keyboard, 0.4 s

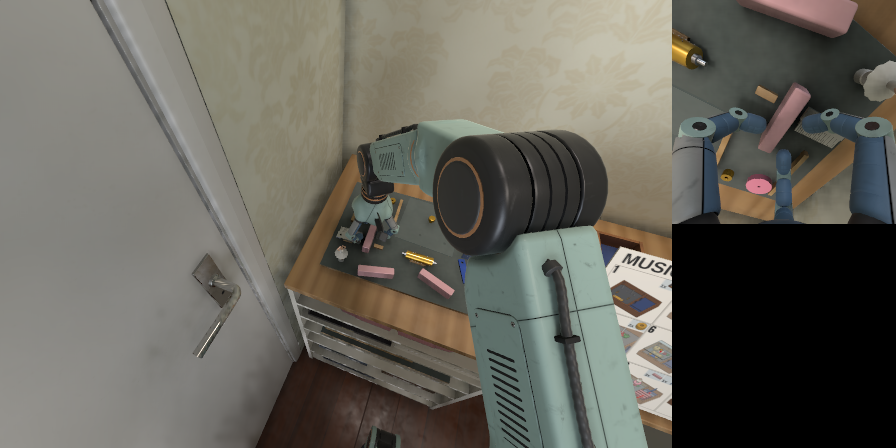R 85 668 445, 0 100 0, -94 0 35, 44, tips 0 -30 132, 26 15 133, -26 15 132. Base. Camera 699, 0 82 58, 100 0 0

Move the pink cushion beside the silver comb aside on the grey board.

> x12 thumb 0 6 0 index -6 -4 0 middle 6 -3 0
